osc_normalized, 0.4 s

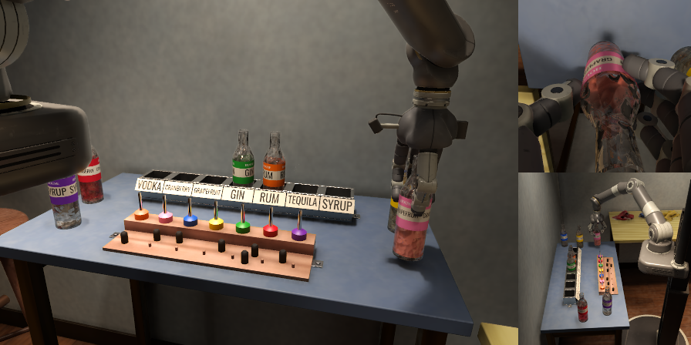R 573 -451 145, 0 0 -100, 96 29 0, 50, tips 0 -33 175, 30 26 177, 0 41 179, -30 26 177. Camera -139 -516 406, 82 48 -31, 51 -86 1

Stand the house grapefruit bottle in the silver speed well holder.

[-0.015, 0.306, 0.151, 0.000, 0.000, 0.000, 0.54, 0.000, 0.000, 0.000, 0.000, 0.000, 0.000, 0.000, 0.000, 0.000, 0.000, 0.000, 0.000]
